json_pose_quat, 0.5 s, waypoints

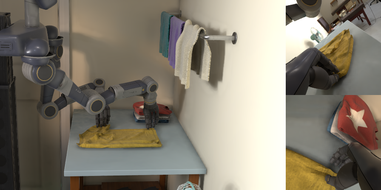R 569 106 23, 4 -28 -96, 18 95 -27, 31, tips 15 25 124, 21 70 125, 4 71 125, -13 68 122, -28 71 109. L 321 139 17, 3 -36 -93, -6 93 -36, 0, tips 15 -40 124, 22 -51 126, 3 -50 125, -13 -47 122, -28 -49 109. Base. Camera 287 -1722 740, 13 95 -29, 99 -12 5
{"right": {"position": [0.569, 0.106, 0.023], "rotation": [0.030, 0.085, 0.986, -0.139], "gripper": 0.031, "thumb": [0.015, 0.025, 0.124], "index": [0.021, 0.070, 0.125], "middle": [0.004, 0.071, 0.125], "ring": [-0.013, 0.068, 0.122], "little": [-0.028, 0.071, 0.109]}, "left": {"position": [0.321, 0.139, 0.017], "rotation": [0.009, -0.032, 0.982, -0.183], "gripper": 0.000, "thumb": [0.015, -0.040, 0.124], "index": [0.022, -0.051, 0.126], "middle": [0.003, -0.050, 0.125], "ring": [-0.013, -0.047, 0.122], "little": [-0.028, -0.049, 0.109]}, "base": [0.000, 0.000, 0.000]}

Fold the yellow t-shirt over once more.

{"right": {"position": [0.569, 0.102, 0.031], "rotation": [0.042, 0.091, 0.995, -0.025], "gripper": 0.029, "thumb": [0.015, 0.024, 0.124], "index": [0.021, 0.069, 0.125], "middle": [0.004, 0.069, 0.125], "ring": [-0.013, 0.069, 0.122]}, "left": {"position": [0.322, 0.138, 0.014], "rotation": [0.008, -0.032, 0.983, -0.183], "thumb": [0.019, -0.069, 0.109], "index": [0.019, -0.030, 0.116], "middle": [0.005, -0.041, 0.121], "ring": [-0.013, -0.048, 0.122], "little": [-0.027, -0.049, 0.109]}, "base": [0.000, 0.001, 0.000]}
